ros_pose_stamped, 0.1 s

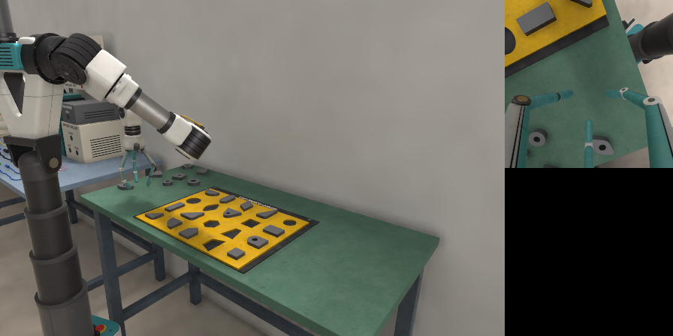R 346 -95 72, 0 0 -100, -26 97 0, 67, tips 0 -40 199, 35 20 199, -34 20 199. Base. Camera -748 -984 572, 89 33 -31, 34 -94 0
pose: {position: {x: 0.3461, y: -0.0950, z: 0.0717}, orientation: {x: 0.129, y: -0.992, z: -0.002, w: 0.000}}
gripper: {position: 0.0671}
thumb: {thumb_x: 0.0000, thumb_y: -0.0403, thumb_z: 0.1992}
index: {index_x: 0.0346, index_y: 0.0203, index_z: 0.1990}
middle: {middle_x: -0.0342, middle_y: 0.0199, middle_z: 0.1993}
base: {forward: 0.0000, left: 0.0000, turn_left: 0.000}

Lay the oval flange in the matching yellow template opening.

pose: {position: {x: 0.3518, y: -0.0857, z: 0.0672}, orientation: {x: 0.142, y: -0.990, z: -0.002, w: 0.001}}
gripper: {position: 0.0732}
thumb: {thumb_x: 0.0000, thumb_y: -0.0448, thumb_z: 0.1992}
index: {index_x: 0.0391, index_y: 0.0228, index_z: 0.1990}
middle: {middle_x: -0.0388, middle_y: 0.0224, middle_z: 0.1993}
base: {forward: 0.0000, left: -0.0002, turn_left: 0.000}
